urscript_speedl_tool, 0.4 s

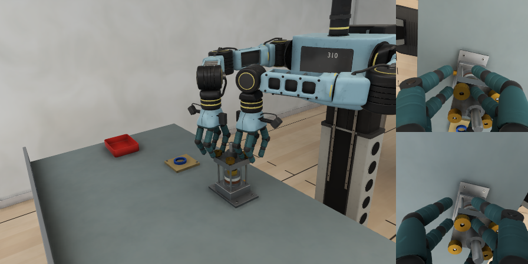R 22 385 820, 0 100 0, 69 0 73, 26, tips 19 -21 131, 19 21 131, -19 22 131, -19 -22 131. L 132 386 776, 0 100 0, -71 0 -70, 26, tips 19 21 131, 19 -21 131, -19 -21 131, -19 21 131. Base. Camera 530, -2 37 93, 100 6 0

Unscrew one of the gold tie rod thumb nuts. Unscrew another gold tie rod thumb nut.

speedl(in_tool([0.000, -0.009, -0.001, 0.00, -0.01, -0.53]), a=5) # right
rq_move(211) # right
set_thumb([0.000, 0.009, 0.000]) # right
set_index([0.000, -0.013, -0.002]) # right
set_middle([0.000, -0.012, -0.001]) # right
set_ring([0.000, 0.014, -0.002]) # right
speedl(in_tool([-0.001, -0.008, -0.001, 0.01, -0.01, -0.48]), a=5) # left
rq_move(218) # left
set_thumb([0.000, -0.012, 0.000]) # left
set_index([0.000, 0.011, 0.000]) # left
set_middle([0.000, 0.014, -0.002]) # left
set_ring([0.000, -0.014, -0.002]) # left
set_base([0.000, 0.000, 0.000])
